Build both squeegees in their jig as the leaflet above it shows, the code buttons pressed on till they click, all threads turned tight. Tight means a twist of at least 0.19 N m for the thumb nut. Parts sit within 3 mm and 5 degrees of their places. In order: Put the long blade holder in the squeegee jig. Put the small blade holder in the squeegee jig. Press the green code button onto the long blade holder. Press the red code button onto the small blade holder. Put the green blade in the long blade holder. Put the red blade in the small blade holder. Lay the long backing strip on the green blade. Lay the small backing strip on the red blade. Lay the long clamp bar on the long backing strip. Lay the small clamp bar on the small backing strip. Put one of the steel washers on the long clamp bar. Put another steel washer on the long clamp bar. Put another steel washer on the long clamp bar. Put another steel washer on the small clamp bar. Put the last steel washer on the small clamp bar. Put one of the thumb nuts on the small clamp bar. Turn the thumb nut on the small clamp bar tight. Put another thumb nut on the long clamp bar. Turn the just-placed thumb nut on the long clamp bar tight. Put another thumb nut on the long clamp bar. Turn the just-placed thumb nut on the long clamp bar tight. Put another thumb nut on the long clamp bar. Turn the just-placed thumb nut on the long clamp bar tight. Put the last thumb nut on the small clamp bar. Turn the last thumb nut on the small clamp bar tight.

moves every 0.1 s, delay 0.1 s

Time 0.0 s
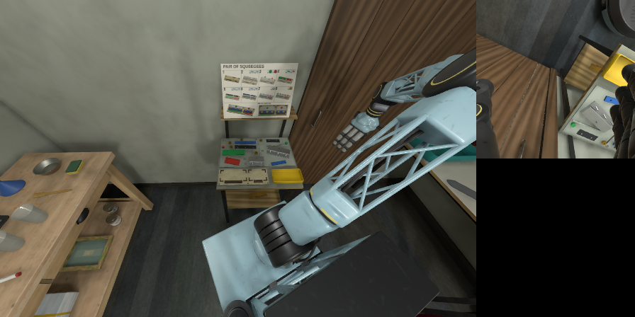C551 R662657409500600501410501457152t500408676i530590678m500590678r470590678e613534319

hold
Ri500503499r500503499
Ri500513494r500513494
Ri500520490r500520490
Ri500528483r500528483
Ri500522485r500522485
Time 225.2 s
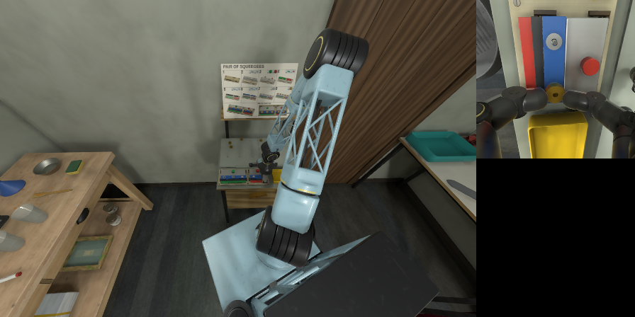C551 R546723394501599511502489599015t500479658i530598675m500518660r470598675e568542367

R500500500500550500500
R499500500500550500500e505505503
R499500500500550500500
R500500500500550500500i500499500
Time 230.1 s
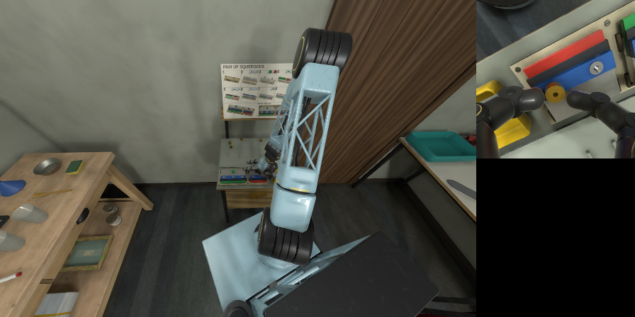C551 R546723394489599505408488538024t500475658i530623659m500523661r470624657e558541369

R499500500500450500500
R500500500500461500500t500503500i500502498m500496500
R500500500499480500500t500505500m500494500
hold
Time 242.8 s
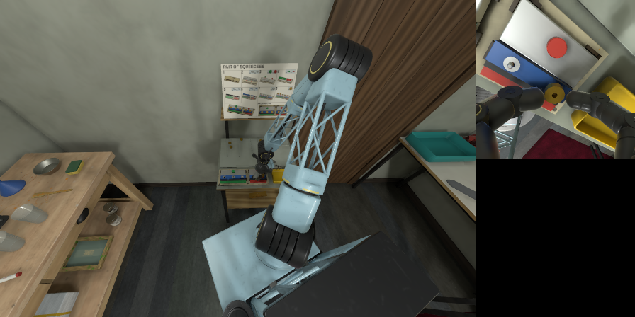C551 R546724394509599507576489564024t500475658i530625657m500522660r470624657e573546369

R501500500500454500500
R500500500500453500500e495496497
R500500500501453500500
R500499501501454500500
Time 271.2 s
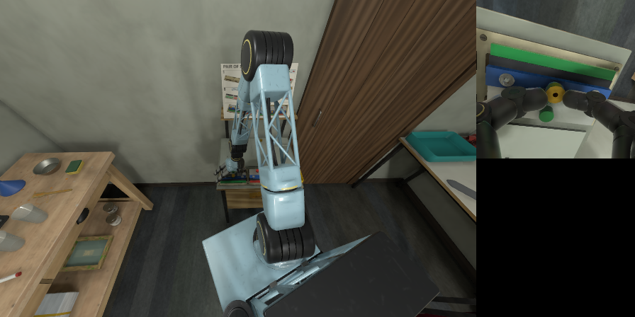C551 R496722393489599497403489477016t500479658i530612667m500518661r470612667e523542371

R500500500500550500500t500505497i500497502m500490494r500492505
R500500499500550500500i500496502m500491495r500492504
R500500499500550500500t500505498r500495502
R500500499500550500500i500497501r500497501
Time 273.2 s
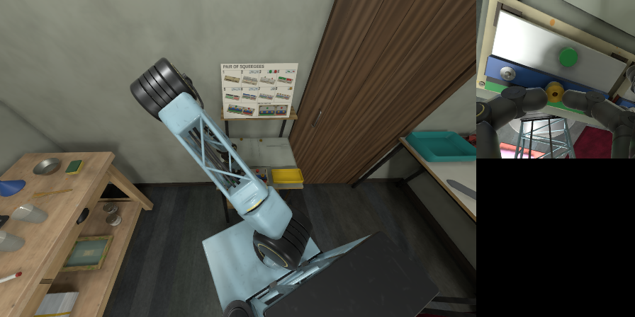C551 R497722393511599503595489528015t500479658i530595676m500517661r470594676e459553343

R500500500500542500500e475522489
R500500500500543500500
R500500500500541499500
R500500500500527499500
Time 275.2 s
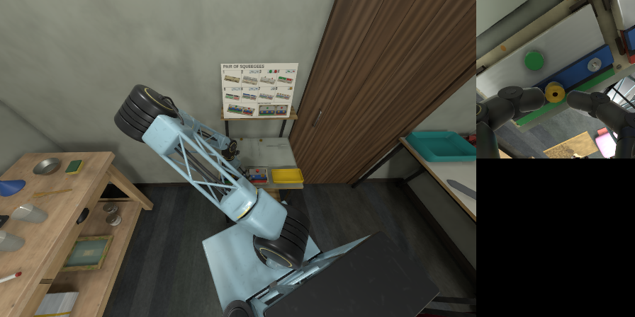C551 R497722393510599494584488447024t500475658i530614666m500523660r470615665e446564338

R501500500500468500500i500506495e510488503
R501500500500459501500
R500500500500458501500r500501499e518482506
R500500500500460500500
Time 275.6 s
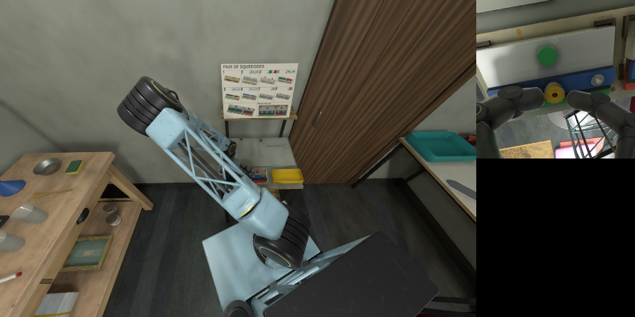C551 R497723393511599498599489489024t500475658i530625657m500523660r470624657e450560340

R500500500501461500500
R500500500501461500500
R502500500500462500500
R501499500500464500500
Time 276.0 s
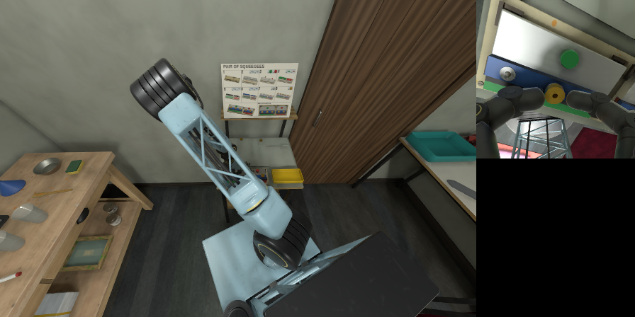C551 R497723393511599505589488544024t500475658i530625657m500523660r470624657e460552344

R500499500500466501500
R501499500500468501500
R501500501500469501500
R500500500500469501500
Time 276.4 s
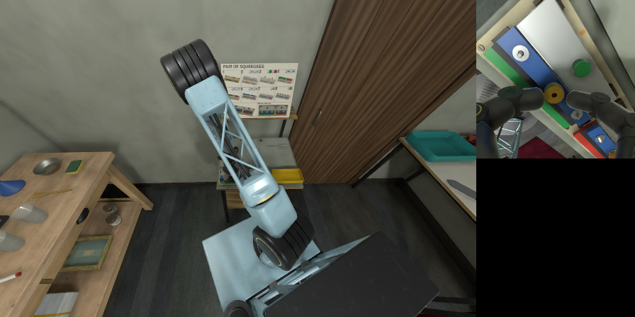C551 R497722393508599509563488577024t500475658i530625657m500523660r470624657e477544353

R500499500500469501500
R501499500499467500500
R500500500499465500500
R499500500500460501500
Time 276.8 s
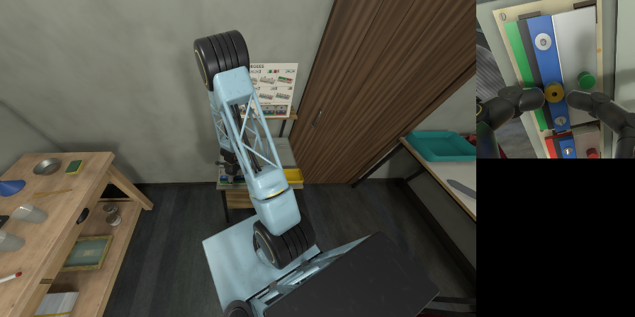C551 R497722393503599511515488598024t500475658i530625657m500523660r470624657e495541361

R501500501500455501500
R502499501500452501500
R500500500499450501500
R500500500499450501500
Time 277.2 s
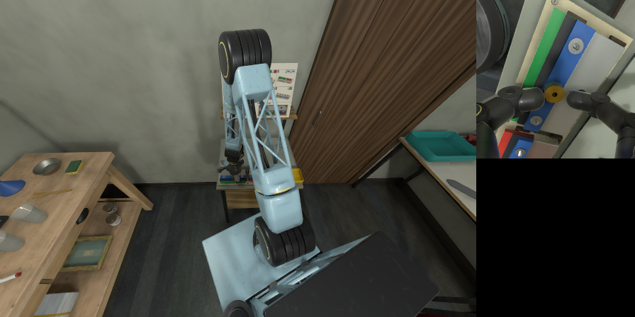C551 R497722394495599511452488587024t500475658i530625657m500523660r470624657e509540366

R501500501499450501500
R500500501500451501500
R501500500500451500500
R501500500500450500500
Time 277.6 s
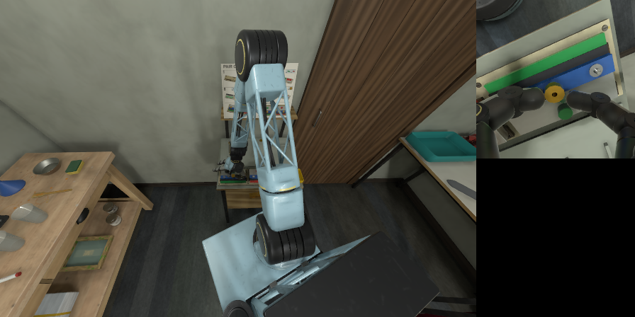C551 R496722394490599505410489541024t500475658i530625657m500523660r470624657e519541370

R500500500499450500500e516504507
R500500500499450501500
R500500500499450501500
R500500501500461500500t500503500m500497500e509504505
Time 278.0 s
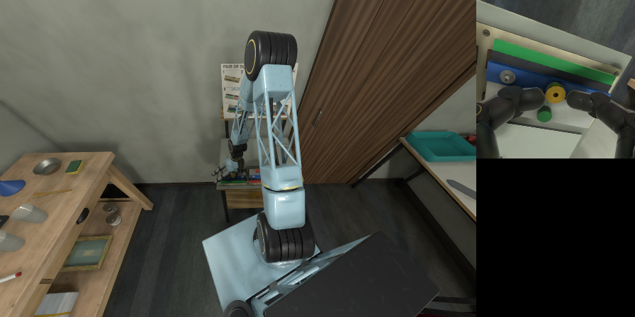C551 R496722393489599495408488462024t500475658i530625657m500523660r470624657e526543372

R500500501500481500500t500505500m500495500
hold
Rt500504500m500495500
R500500500t500499499m500498499
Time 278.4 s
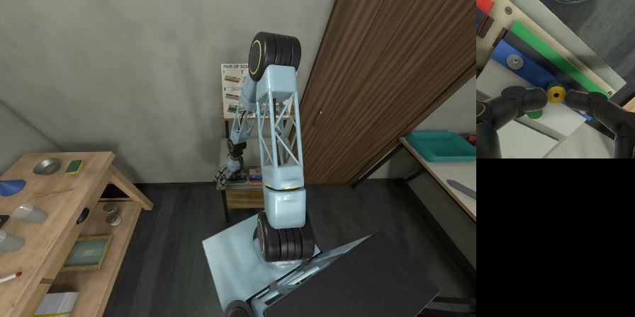C551 R496722393491599493421488439017t500479658i530625657m500520660r470624657e529544374

Rt500502498i500497502m500492496r500496504
Rt500505496i500493506m500488493r500493506
Rt500507496i500493506m500486493r500493506
R500500500500511500500i500492506r500492506
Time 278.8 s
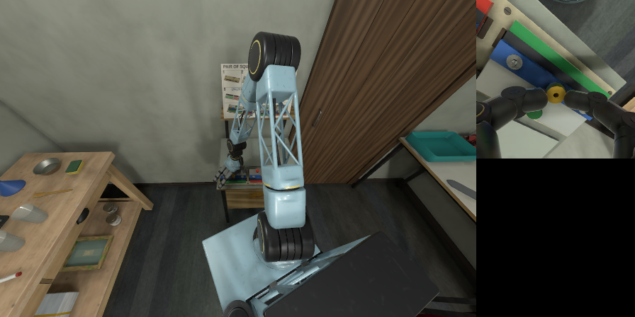C551 R496722393491599493421488440017t500479657i530620661m500520660r470620661e529544374

R500499500500530500500i500492506r500492506
R500499500500545500500i500492506r500492506
R500499500500550500500i500492505r500492505
R500499500500551500500t500508496i500492505r500492505
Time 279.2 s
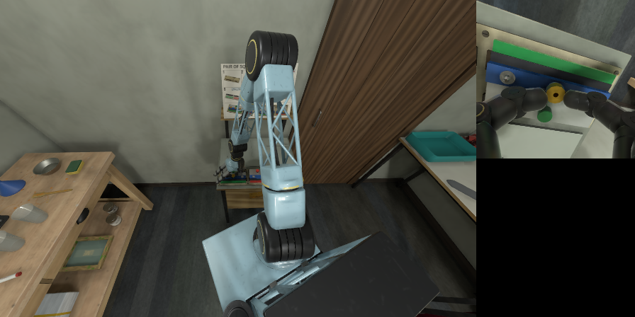C551 R496722393489599497403488481017t500479658i530611668m500519660r470611668e527543373

R501499500500550499500i500492505r500493504
R500499500500550499500i500492504r500492504
R500500500500550500500
R500500500500550500500t500507496i500496502m500487493r500494503
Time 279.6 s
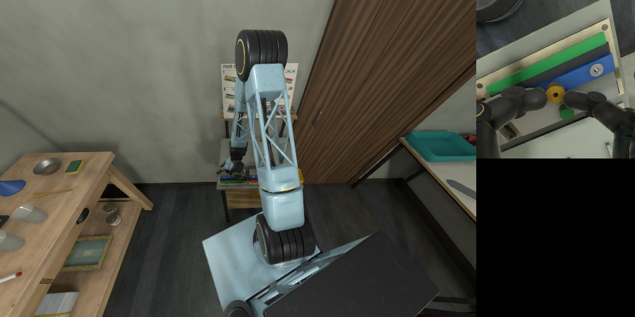C551 R497722394490599505410489543017t500478658i530603673m500519660r470603673e519541370

R500500500500550500500t500507497i500495502r500494503
R500500500500550499500m500488494
R500500500500550499500r500497501
R499500500500547499500
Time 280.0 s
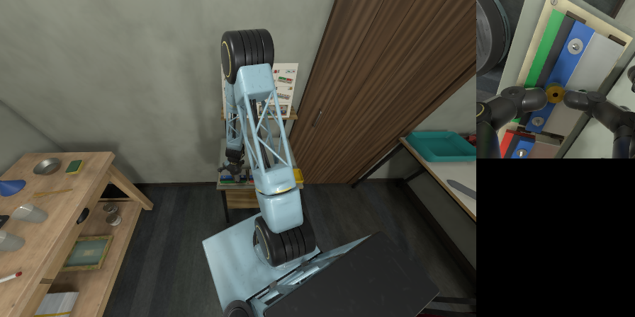C551 R497722393496599511470489595017t500478658i530595676m500519660r470595676e510540367

R499500500500542500500
R499500500500538500500
R500500500500535500500
R499500500500532499500t500506497m500489494
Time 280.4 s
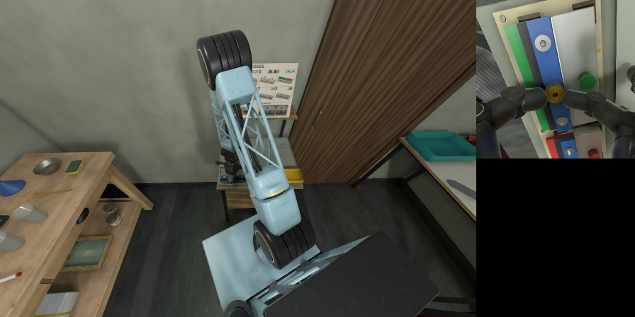C551 R497722393503599510529489595017t500478658i530595676m500519661r470594676e496541361

R499500500500531499500
R499500500500531499500e450512476
R500500500500532499500
R500500500500532499500
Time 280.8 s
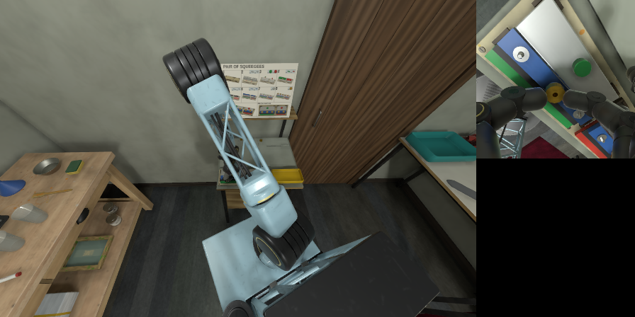C551 R497722393507599508569489572017t500478658i530595676m500518661r470594676e479544353

R500500499501533499500e456519478
R500500500501536499500
R500500500500539499500
R500500500500541499500
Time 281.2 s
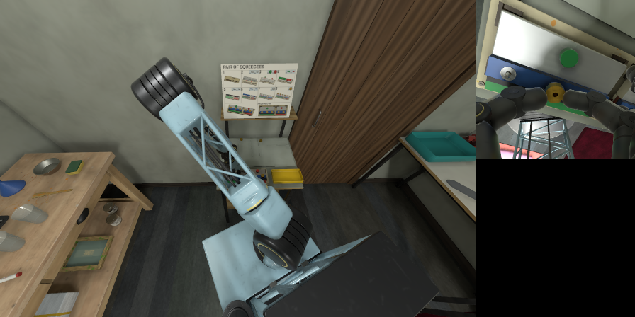C551 R497723393510599504595489530017t500478658i530595676m500518661r470594676e461552345

R500500500500542499500
R500500500500542499500
R500500500500543500500e480521493
R500500500500537500500
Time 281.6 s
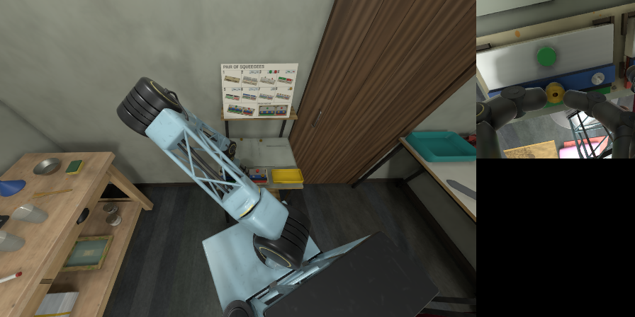C551 R497723393511599498597489478017t500478658i530595676m500519661r470594676e450560340

R500500500500521500500
hold
hold
Rt500505498m500491495
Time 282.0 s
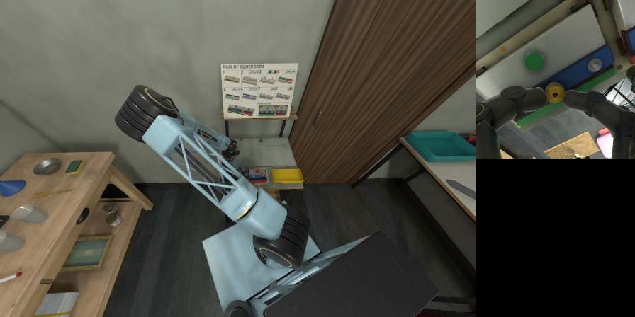C551 R497723393509599494584489446017t500478658i530595676m500519661r470594676e446565339

Rt500502499m500496498
Rt500499500m500501500
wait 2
Rt500498500m500502500
Rt500497500m500503500
Ri500511494m500503500r500511494
Ri500517491r500517491
Ri500517490m500501499r500517491
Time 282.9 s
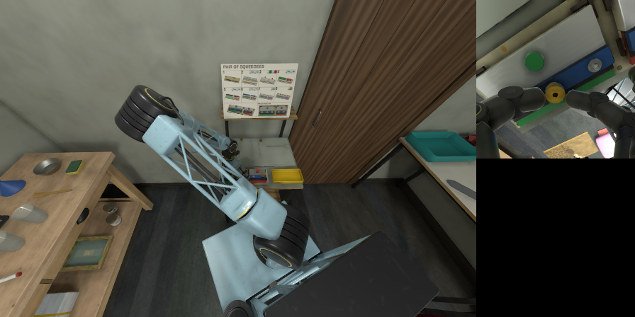C551 R497723393509599494584489447022t500476658i530597675m500522661r470596675e446565339

R500500500500499500500i500515490r500515490
R500500500500486500500i500513490r500514490
R500500500500469500500i500510492r500511491
R501500500500460500500i500507494
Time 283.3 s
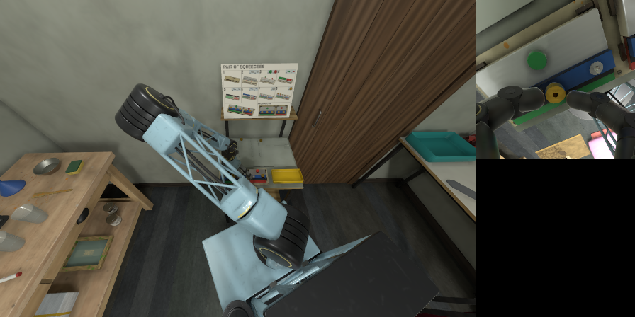C551 R497723393510599495590489458024t500475658i530619661m500522660r470620661e447564339

R501500500500459500500i500504497r500502498e518482506
R501500500500459500500
R500500500500460500500r500503497
R501499500500461500500r500505496e530479514
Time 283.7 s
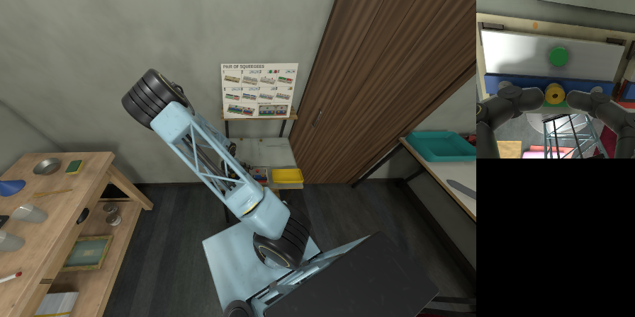C551 R497723393511599502598488516024t500475658i530625657m500523660r470621660e454557342

R501500500500463501500e533480516
R500500500500465501500
R500500500500466501500
R500499500500467500500
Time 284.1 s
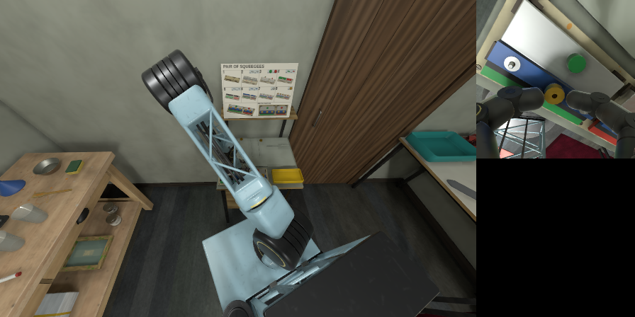C551 R497723393509599507576489564024t500475658i530625657m500523660r470623658e467549348

R501499500500468500500
R500499500500469501500
R501500500500469501500
R501500501500467501500
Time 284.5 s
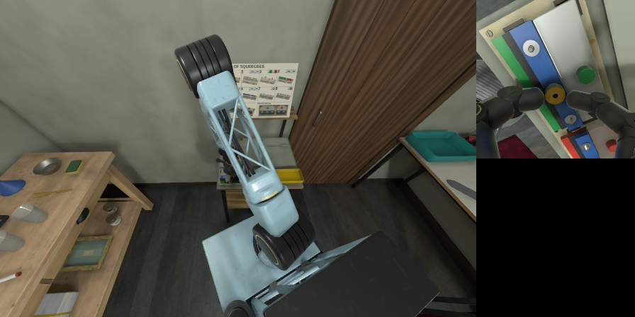C551 R497723393505599511540488591024t500475658i530625657m500523660r470624658e485543356

R500500500500465501500
R500499500500461501500
R501499501500456501500
R501500500499452501500
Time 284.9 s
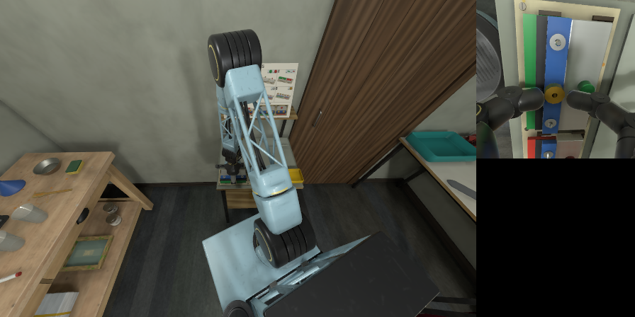C551 R497723393499599512487488598024t500475658i530625657m500523660r470624658e502540364

R501500500499450501500
R501500500500450501500
R500500501500450501500
R500500501500450500500
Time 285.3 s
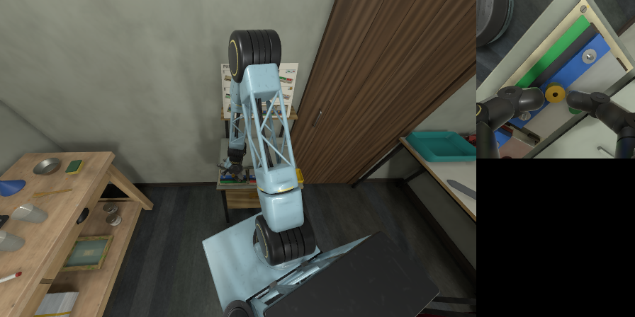C551 R497723393491599508425488565024t500475658i530625657m500523660r470624658e515540368

R500500501500451500500
R500500500499451500500
R501500500499450500500
R500500500500450500500e515505507
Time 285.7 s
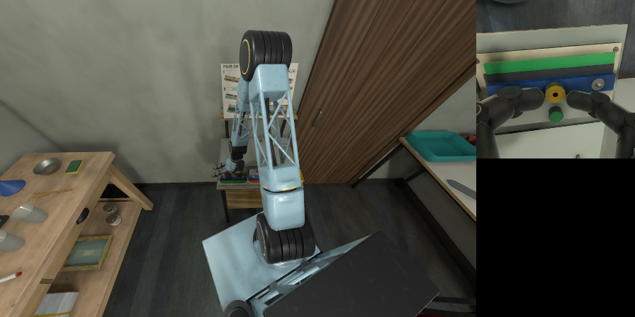C551 R496722394489599500401489499024t500475658i530625657m500523660r470624658e522542371

R500500499500450501500
R500500500499460500500t500503500m500497500r500501499e510504506
R501500501499479500500t500505500m500495500
Rt500505500
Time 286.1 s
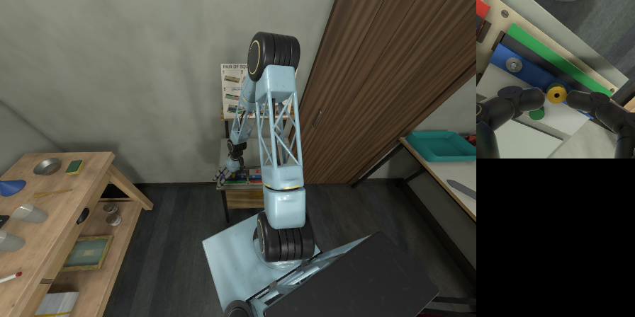C551 R496723393491599493421489440022t500476658i530625657m500521660r470623658e528544374

Rt500504500m500496500
Rt500499500m500499500
Rt500500499i500498502m500495498r500501499
Rt500503497i500493506m500490495r500497502
Rt500507496i500493506m500486493r500493506
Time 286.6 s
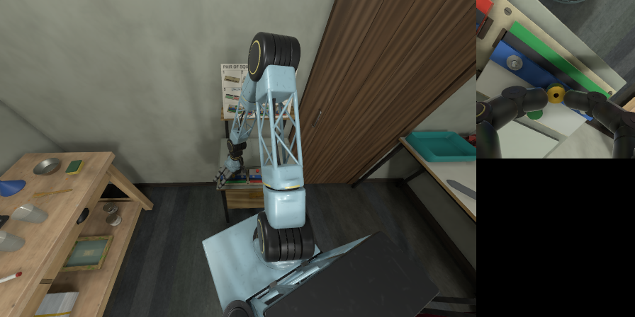C551 R496723393491599493421488440017t500479658i530624657m500519660r470622659e529544374

Ri500492506m500487493r500492506
Ri500492506m500486493r500494505
R500500500500509500500i500492506r500495504
R500499500500528500500t500507497i500492505m500487494r500493504
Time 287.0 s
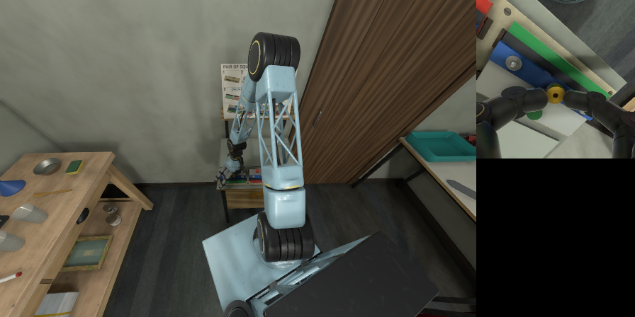C551 R496723393491599493421488440016t500479657i530615665m500518660r470613667e529544374

R500499500500543500500i500492505r500496503
R500499500500550500500i500492505m500488494
R500499500500551500500t500506497i500492505m500489494
R500500500500550499500i500493504m500490494
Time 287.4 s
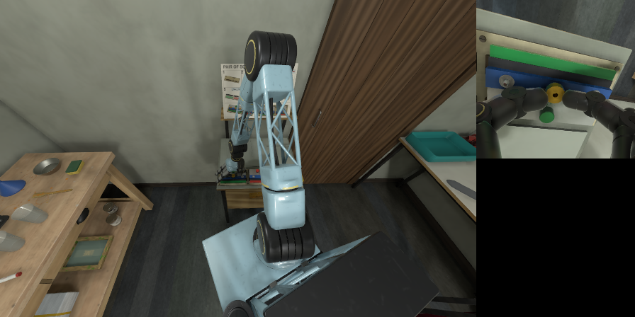C551 R496723393488599498401488488015t500479658i530606671m500518661r470606672e525542372

R500500500500550499500t500505497i500496502m500491495
R500500500500550500500
R500500500500550500500t500505498i500498501m500492496
R500500500500550500500
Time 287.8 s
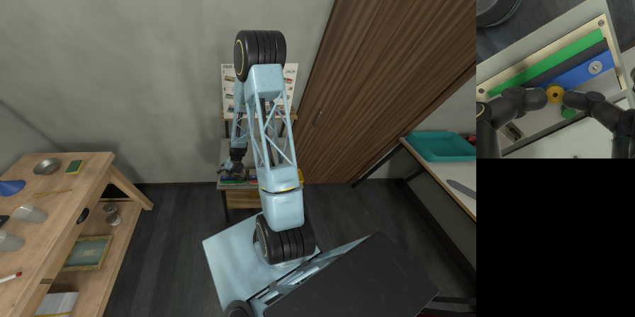C551 R497723394490599506419489557015t500479658i530599675m500518660r470608671e518541370

R500500500500550499500i500498501
R499500500500550499500
R499500500500547500500t500504498
R499500500500542500500i500499500
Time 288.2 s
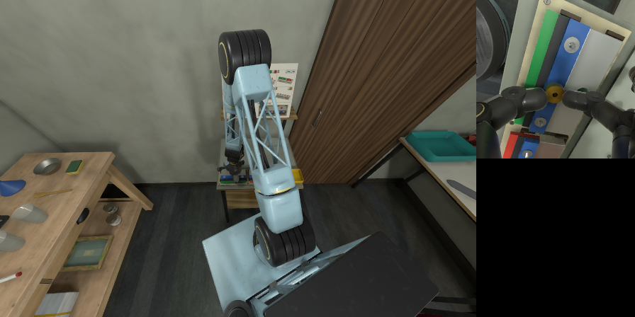C551 R497723394497599511477489597015t500479658i530597676m500517660r470608671e507540366

R500500500500538500500m500493496
R499500500500535499500i500499500e455505481
R499500500500533499500i500498500
R499500500500531499500
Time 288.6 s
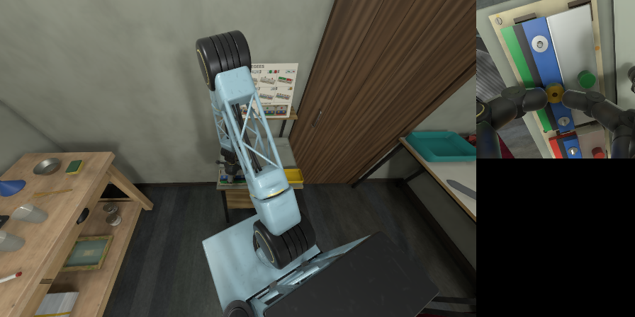C551 R497723393502599511528489595015t500479658i530596676m500517661r470608671e493541360

R499500499500531499500
R500500499500532499500
R500500500500532499500
R500500500500533499500
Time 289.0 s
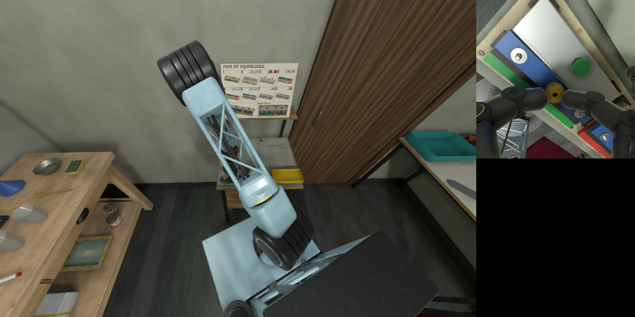C551 R497723393508599507572489569015t500479658i530594676m500517660r470608671e473546351

R500500500500536499500
R499500500500539499500
R500500500500541499500
R500500500500542499500
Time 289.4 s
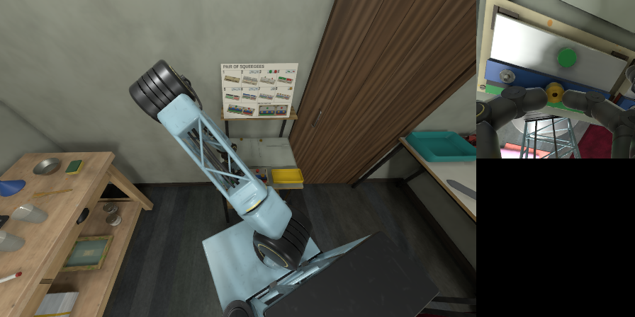C551 R497723393511599502596489524015t500479658i530594676m500517661r470608671e458554343

R500500500500542499500e475521489
R500500500500543499500
R500500500500538499500
R500500500500523500500
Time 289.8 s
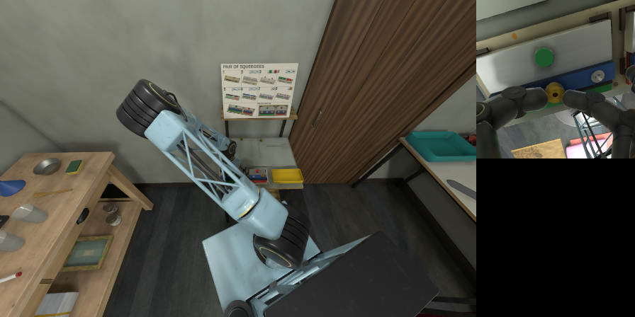C551 R497723393511599496593488464015t500479658i530594676m500518661r470608671e448563339

hold
hold
Rm500493496
Rt500502499m500497498
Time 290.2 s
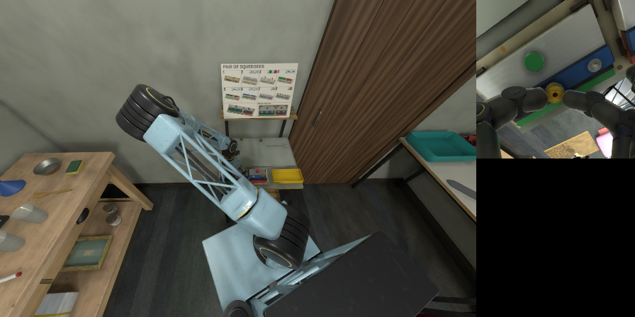C551 R497723393509599494584489446015t500479658i530594676m500518661r470608671e446564339

Rt500499500m500501500
hold
Rm500501500
Rt500497500i500507497m500503500r500504497
Rt500496500i500515492m500504500r500508495
Rt500497500i500521488r500506495
Ri500519488r500511491
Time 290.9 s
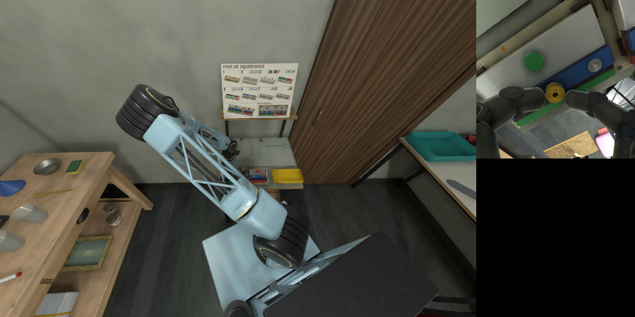C551 R497723393510599494584489447022t500476658i530604671m500521661r470611668e446564339

Ri500515489m500501499r500511491
Ri500510493r500510492
R500500500500487500500i500506495e500498498
R500501500500470500500
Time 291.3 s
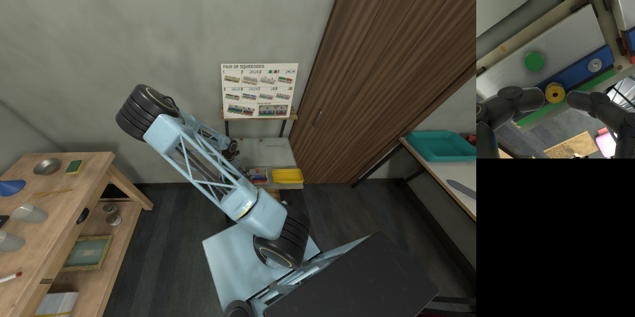C551 R497723393510599494584489448024t500475658i530623659m500522660r470623658e446564339

R501501500500460500500
R501500500501459500500
R501499500501459500500
R500499499500460500500e525479510
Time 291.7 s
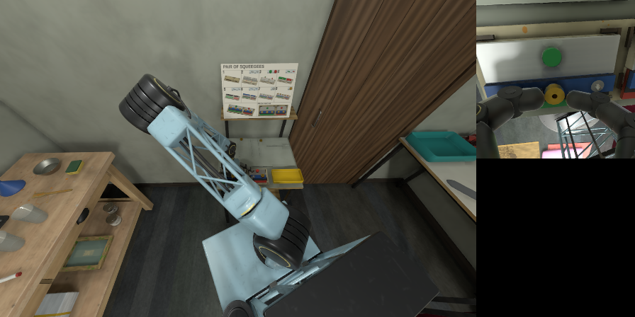C551 R497723393512599500599488500024t500475658i530624657m500522660r470624657e451559341

R501500500500461500500
R501500500500462501500e533480517
R500499500500464501500
R501499500500466500500
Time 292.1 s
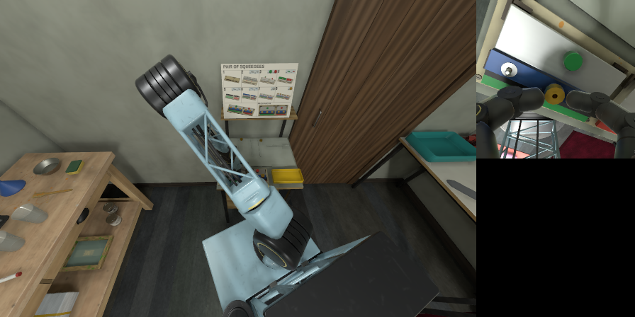C551 R497723393510599506584488553024t500475658i530624657m500522660r470624657e463551346

R500500500500467500500
R501500501500468501500
R501499500500470501500
R501499500500470501500
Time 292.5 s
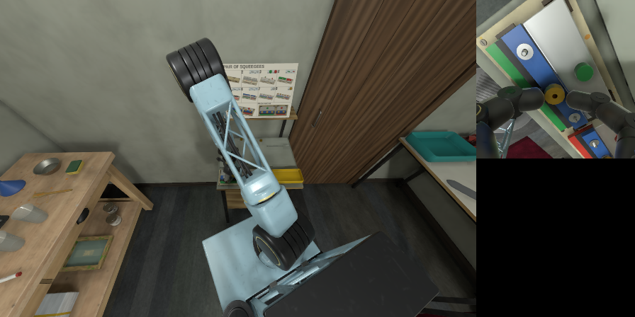C551 R497723393506599510551488585024t500475658i530624657m500522660r470624657e480544355

R500499500500467501500
R500500501499464501500
R501500501499461501500
R500500500500457501500
